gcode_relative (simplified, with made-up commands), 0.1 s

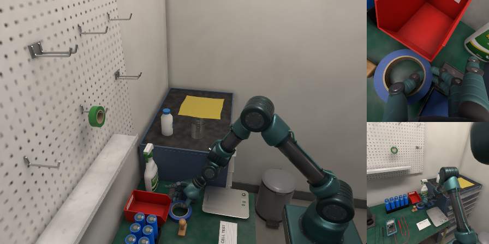R 651 -45 775, 60 20 -78, 52 -83 20, 9, tips 0 -15 143, 35 87 141, 12 13 145, -12 12 145, -35 86 141. Camera 465 756 1779, 16 -82 -55, -98 -19 0

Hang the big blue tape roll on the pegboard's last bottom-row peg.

G91 G1 X-0.9 Y-0.7 Z1.7 A0.0 B0.0 C0.0 S0.0
M100 (thumb) 0.0 0.1 -1.0
M100 (ring) 0.0 -1.0 -0.9
M100 (little) 0.0 -2.0 0.6
